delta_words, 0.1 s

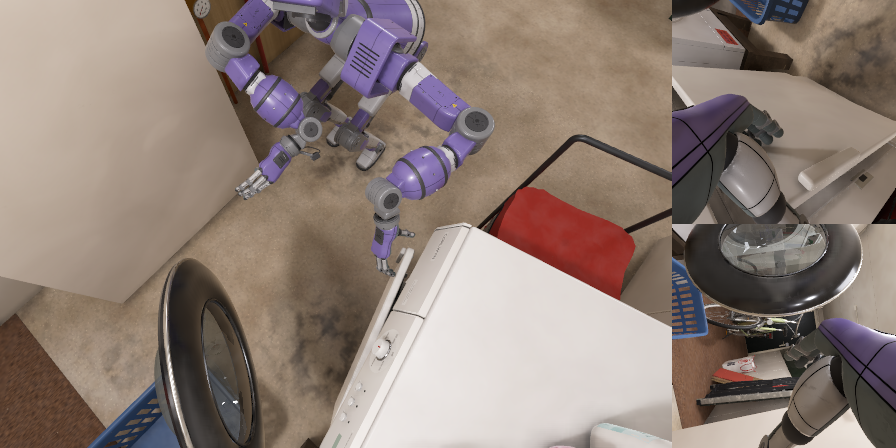R -265 991 469, -82 55 -14, -14 -43 -89, 96, tips 15 -12 123, 21 106 124, 4 106 125, -13 107 122. L 153 1033 270, 65 75 -12, 57 -37 73, 96, tips 15 11 123, 21 -105 124, 3 -106 125, -12 -106 121. Camera 1691, -2 95 32, 100 2 0

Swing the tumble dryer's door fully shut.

R right 0t500500500i500500500m500500500r500500500 L right 13 up 1 near 6 tipnear 1 tipright 1 close 1t500499501i500500500m500500500r499500500
